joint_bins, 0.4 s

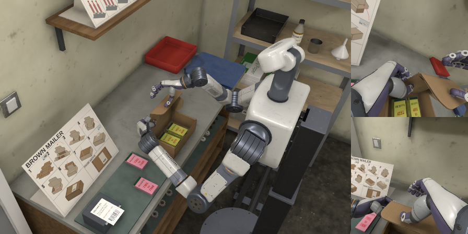R joints 35 13 -32 119 18 -80 55, 559 7 267, 23 53 -82, 97 -2 26, 60, tips 15 9 124, 21 84 125, 4 84 125, -12 84 121, -27 87 109. L joints 16 13 -9 101 62 -62 47, 565 51 163, -7 -95 -30, -97 -1 24, 2, tips 14 -41 122, 21 -56 124, 4 -60 123, -12 -65 121, -28 -67 109. Torso joints 792. Base. Camera -51 1076 1346, 31 -65 -69, -88 -48 5

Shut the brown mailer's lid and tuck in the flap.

150 128 132 86 193 91 153 153 129 135 129 128 125 128 128 125 128 128 125 128 128 125 128 128 128 128 128 128 128 128 0 128 128 128 128 127 128 128 128 128 128 128 128 128 128 128 128 128 128 128
